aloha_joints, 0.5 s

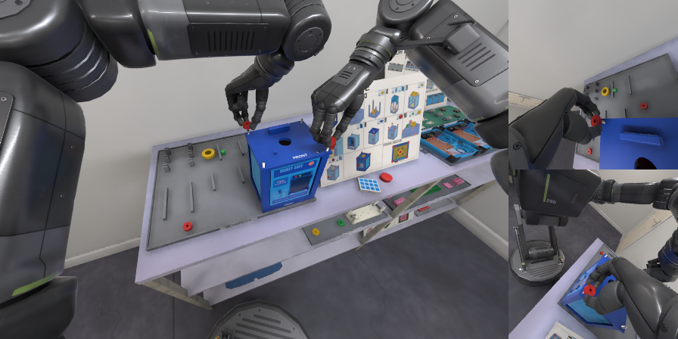R joints 107 21 -69 67 125 -108 -67, 489 -79 240, -2 -5 -100, -62 79 -3, 16, tips 15 30 125, 24 62 126, 6 61 125, -10 43 56, -22 42 51. L joints 134 12 -110 80 96 -111 111, 529 115 238, -14 9 -99, -53 -85 0, 16, tips 15 -31 125, 24 -62 126, 6 -64 125, -10 -43 56, -22 -42 51. Torso joints 189. Base. Head 12 38. Camera 156 17 471, 67 16 -73, 20 -98 -3
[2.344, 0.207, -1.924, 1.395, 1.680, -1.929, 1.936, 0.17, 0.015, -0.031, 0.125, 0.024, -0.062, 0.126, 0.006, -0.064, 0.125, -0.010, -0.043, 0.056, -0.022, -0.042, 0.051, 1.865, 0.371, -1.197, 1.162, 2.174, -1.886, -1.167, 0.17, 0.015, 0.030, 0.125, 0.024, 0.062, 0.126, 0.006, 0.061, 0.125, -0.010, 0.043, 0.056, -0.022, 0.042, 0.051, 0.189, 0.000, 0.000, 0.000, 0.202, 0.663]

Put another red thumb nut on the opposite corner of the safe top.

[2.349, 0.212, -1.936, 1.410, 1.685, -1.910, 1.949, 0.01, 0.015, -0.042, 0.122, 0.023, -0.057, 0.125, 0.006, -0.057, 0.123, -0.011, -0.043, 0.056, -0.022, -0.042, 0.051, 1.852, 0.381, -1.194, 1.178, 2.176, -1.876, -1.167, 0.02, 0.017, 0.044, 0.121, 0.023, 0.053, 0.123, 0.006, 0.057, 0.123, -0.011, 0.043, 0.056, -0.022, 0.042, 0.051, 0.189, 0.000, 0.000, 0.000, 0.201, 0.663]
